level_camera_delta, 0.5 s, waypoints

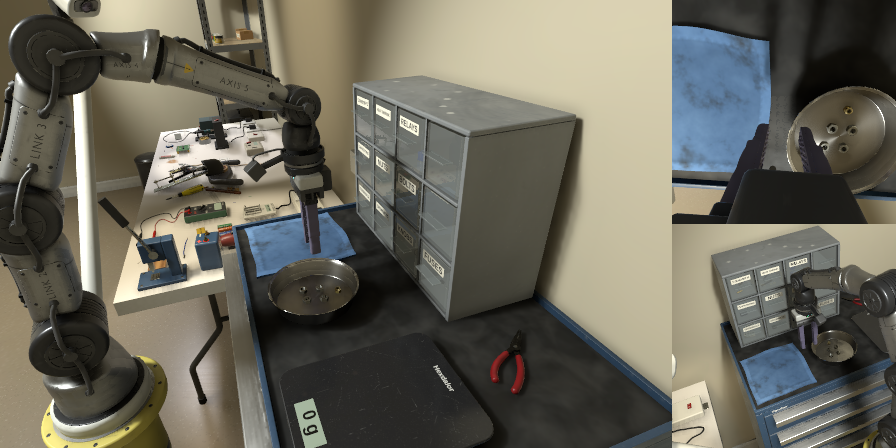R -62 362 592, 1 100 -1, 31 -1 -95, 31. Camera 435, -3 49 87, 100 5 0

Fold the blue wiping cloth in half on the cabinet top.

R486504524500500500500
